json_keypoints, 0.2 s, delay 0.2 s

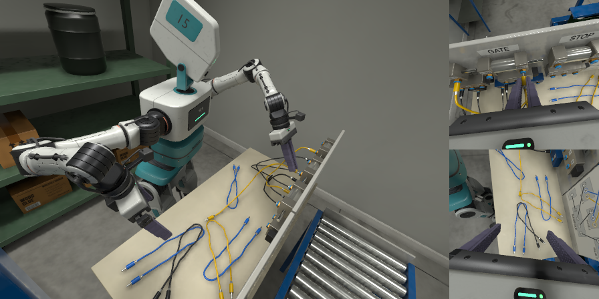R 259 -478 251, 22 34 -91, 85 -53 0, 128. L 595 -79 276, 55 -16 -82, -28 -96 0, 13. Base. Camera 502 -760 764, -22 78 -59, 92 36 14
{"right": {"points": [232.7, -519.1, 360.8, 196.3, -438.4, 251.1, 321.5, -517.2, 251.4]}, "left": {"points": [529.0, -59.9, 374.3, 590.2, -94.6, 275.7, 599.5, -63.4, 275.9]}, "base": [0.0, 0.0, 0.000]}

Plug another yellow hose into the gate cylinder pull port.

{"right": {"points": [233.3, -519.4, 360.5, 196.8, -438.6, 250.9, 322.1, -517.4, 251.0]}, "left": {"points": [537.3, -62.1, 373.8, 600.9, -91.0, 275.7, 606.6, -71.8, 275.8]}, "base": [-0.1, 0.0, 0.000]}
